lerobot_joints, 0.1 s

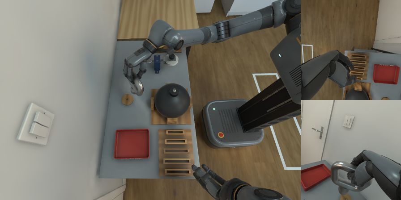R joints 57 19 -23 74 44 -55 20, 774 -10 229, 21 44 -87, 88 30 36, 0, tips 16 41 120, 24 55 122, 6 50 121, -13 51 119. L joints 109 98 -117 88 -54 69 -52, 576 359 234, 51 -65 -56, 36 -43 83, 20, tips 17 -29 124, 25 -65 125, 6 -65 124, -14 -65 121. Torso joints 569. Camera 707 340 774, 1 -42 -91, -100 6 -4
{"right_j1.pos": 57.0, "right_j2.pos": 19.4, "right_j3.pos": -23.3, "right_j4.pos": 74.1, "right_j5.pos": 44.3, "right_j6.pos": -55.4, "right_j7.pos": 20.0, "right_grip.pos": 0, "right_thumb_x.pos": 16.5, "right_thumb_y.pos": 41.2, "right_thumb_z.pos": 120.1, "right_index_x.pos": 24.3, "right_index_y.pos": 55.3, "right_index_z.pos": 122.5, "right_middle_x.pos": 5.6, "right_middle_y.pos": 49.7, "right_middle_z.pos": 120.6, "right_ring_x.pos": -13.0, "right_ring_y.pos": 51.0, "right_ring_z.pos": 118.7, "left_j1.pos": 108.8, "left_j2.pos": 97.8, "left_j3.pos": -117.4, "left_j4.pos": 87.7, "left_j5.pos": -53.5, "left_j6.pos": 68.5, "left_j7.pos": -52.3, "left_grip.pos": 21, "left_thumb_x.pos": 17.3, "left_thumb_y.pos": -28.9, "left_thumb_z.pos": 124.0, "left_index_x.pos": 25.2, "left_index_y.pos": -65.2, "left_index_z.pos": 124.7, "left_middle_x.pos": 5.6, "left_middle_y.pos": -65.1, "left_middle_z.pos": 124.4, "left_ring_x.pos": -14.2, "left_ring_y.pos": -65.4, "left_ring_z.pos": 121.2, "t1.pos": 569.3}

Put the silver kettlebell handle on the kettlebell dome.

{"right_j1.pos": 57.9, "right_j2.pos": 22.3, "right_j3.pos": -20.3, "right_j4.pos": 79.5, "right_j5.pos": 57.2, "right_j6.pos": -62.6, "right_j7.pos": 10.4, "right_grip.pos": 0, "right_thumb_x.pos": 20.7, "right_thumb_y.pos": 63.0, "right_thumb_z.pos": 110.4, "right_index_x.pos": 23.3, "right_index_y.pos": 38.4, "right_index_z.pos": 115.2, "right_middle_x.pos": 5.6, "right_middle_y.pos": 47.2, "right_middle_z.pos": 119.4, "right_ring_x.pos": -13.0, "right_ring_y.pos": 49.0, "right_ring_z.pos": 118.5, "left_j1.pos": 108.8, "left_j2.pos": 98.0, "left_j3.pos": -117.4, "left_j4.pos": 88.0, "left_j5.pos": -53.7, "left_j6.pos": 68.5, "left_j7.pos": -52.1, "left_grip.pos": 20, "left_thumb_x.pos": 17.2, "left_thumb_y.pos": -29.0, "left_thumb_z.pos": 124.0, "left_index_x.pos": 25.2, "left_index_y.pos": -65.0, "left_index_z.pos": 124.7, "left_middle_x.pos": 5.6, "left_middle_y.pos": -64.8, "left_middle_z.pos": 125.1, "left_ring_x.pos": -14.2, "left_ring_y.pos": -65.8, "left_ring_z.pos": 121.1, "t1.pos": 569.6}
